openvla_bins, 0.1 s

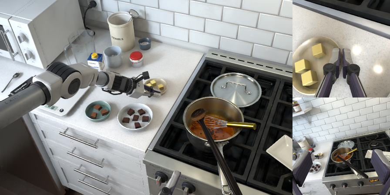R 105 160 618, 38 -63 68, 91 38 -16, 96. L 45 -17 1473, 82 21 54, 10 87 -49, 4. Camera 1976, -7 -70 -71

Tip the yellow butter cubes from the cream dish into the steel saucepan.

128 128 128 128 128 128 255 128 127 126 128 128 128 0
